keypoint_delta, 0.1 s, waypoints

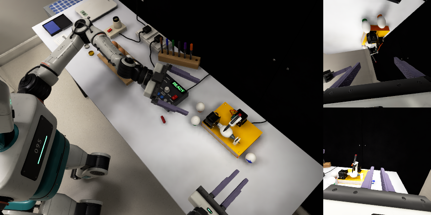R 200 787 184, 74 14 66, 66 7 -75, 25. L 64 776 487, 90 31 -30, 35 -13 93, 128. Camera 979, -5 87 49, 100 6 0

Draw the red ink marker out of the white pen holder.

R500500500500500500500500500 L508502492485505462514495536
